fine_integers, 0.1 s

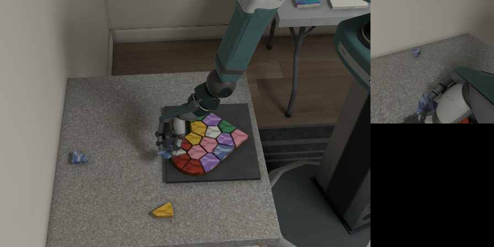R 640 -48 63, 43 51 -75, 49 -83 -28, 15, tips 16 26 124, 15 67 125, 7 45 63. Base. Camera 887 651 1063, -25 -59 -77, -92 39 0
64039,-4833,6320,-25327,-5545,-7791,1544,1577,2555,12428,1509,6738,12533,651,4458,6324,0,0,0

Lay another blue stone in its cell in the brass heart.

59780,-9198,6294,-25620,-3286,-7053,58,1685,3554,12220,1652,5798,12312,652,4415,6349,7,0,0
